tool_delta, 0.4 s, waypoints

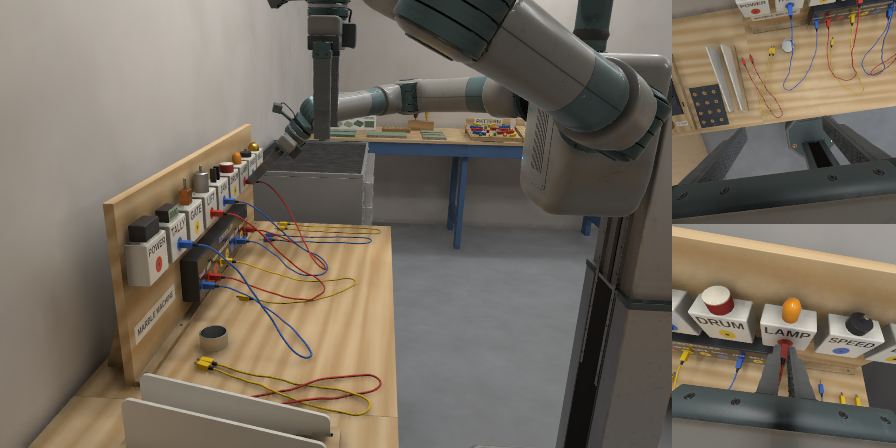R -227 358 1481, -68 73 5, 8 0 100, 12. L -14 125 891, 0 100 0, 8 0 100, 128. Base. Camera 583, 0 31 95, 100 -1 0

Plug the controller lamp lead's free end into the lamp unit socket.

R508501510500501500488 L504500502500499500500
